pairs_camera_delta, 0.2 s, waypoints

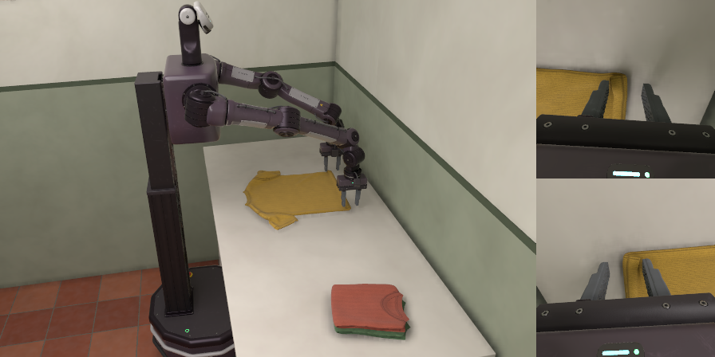R 331 98 1957, 2 87 50, -99 8 -11, 44. L 291 -49 2218, 2 87 49, 99 -8 10, 44. Base. Camera 1087, -2 -87 -49

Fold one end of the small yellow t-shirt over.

R: position x=-2 y=+0 z=-1 rotation rx=+0.0 ry=+0.1 rz=-0.1 | L: position x=-2 y=+0 z=+0 | base forward=+0 left=+0 turn_left=+0.0
